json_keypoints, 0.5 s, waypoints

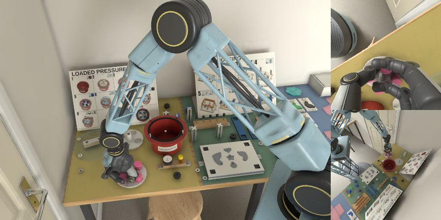R 700 42 37, 6 -8 -99, 99 9 6, 29, tips 0 -26 176, 30 -20 143, 0 26 179, -30 -20 143. Camera 137 536 974, 43 -64 -64, -85 -53 -4
{"arm": {"points": [692.7, 51.8, 156.1, 675.9, 39.8, 35.3, 724.8, 44.3, 38.1], "thumb": [0.0, -26.3, 176.1], "index": [30.3, -20.4, 143.0], "middle": [0.0, 26.2, 178.6], "ring": [-30.3, -20.1, 143.3]}}

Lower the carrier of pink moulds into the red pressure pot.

{"arm": {"points": [692.7, 51.8, 156.1, 667.6, 39.1, 34.9, 733.1, 45.1, 38.6], "thumb": [0.0, -35.3, 176.3], "index": [30.3, -20.3, 143.5], "middle": [0.0, 33.2, 178.5], "ring": [-30.3, -20.0, 142.5]}}
